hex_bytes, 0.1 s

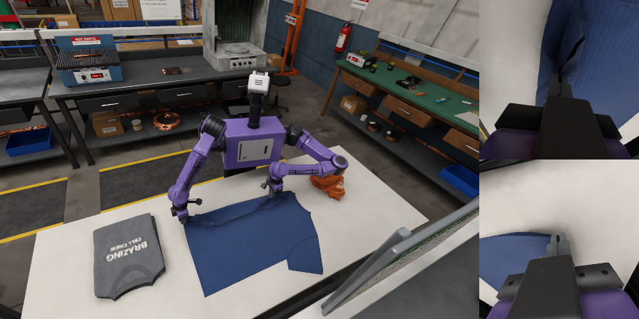R -214 1018 642, 0 100 0, -43 0 90, 5. L 258 1021 833, 0 100 0, 43 0 -90, 5. Base. Camera 1909, 5 67 74, 100 -7 0

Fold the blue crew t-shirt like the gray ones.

7EA80185D800800800EE28027EF856800800800EE0800800800
